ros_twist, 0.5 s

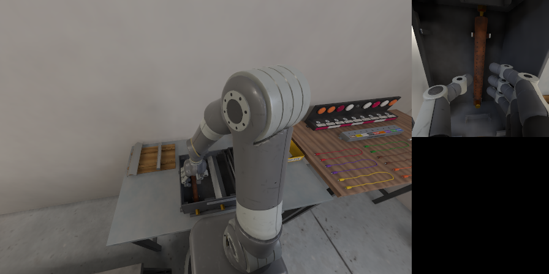R 395 145 70, 0 12 -99, 0 99 12, 33, tips 0 -29 176, 30 27 178, 0 27 178, -30 27 178. Base. Camera 18 142 789, 69 -12 -72, -18 -98 0

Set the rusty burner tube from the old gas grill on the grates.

twist: {linear: {x: 0.011, y: -0.001, z: -0.055}, angular: {x: 0.00, y: 0.00, z: 0.00}}
gripper: {position: 0.028}
thumb: {thumb_x: 0.000, thumb_y: 0.009, thumb_z: 0.000}
index: {index_x: 0.000, index_y: -0.010, index_z: 0.000}
middle: {middle_x: 0.000, middle_y: -0.010, middle_z: 0.000}
ring: {ring_x: 0.000, ring_y: -0.010, ring_z: 0.000}
cmd_vel: {linear: {x: 0.000, y: 0.000}, angular: {z: 0.000}}
